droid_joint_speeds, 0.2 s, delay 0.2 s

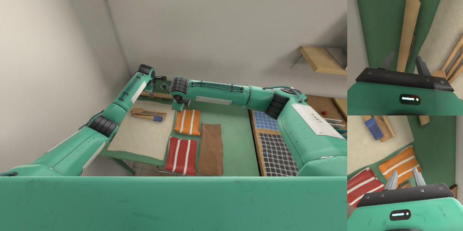R joints 68 22 -87 101 51 -90 13, 583 -41 932, 30 -8 -95, 86 -40 31, 44. L joints 49 7 -35 56 26 -80 -76, 783 138 849, 27 -4 -96, -95 16 -27, 62. Torso joints 725. Base. Head 0 55. Camera 129 0 1504, 57 0 -82, 0 -100 0

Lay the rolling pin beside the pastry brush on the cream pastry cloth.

[0.00, 0.00, 0.00, 0.00, 0.00, 0.00, 0.00, 0.60, 0.01, -0.01, -0.01, -0.02, 0.01, 0.01, -0.04, 0.44, 0.000, 0.004, 0.010, 0.01, 0.00, 0.00]
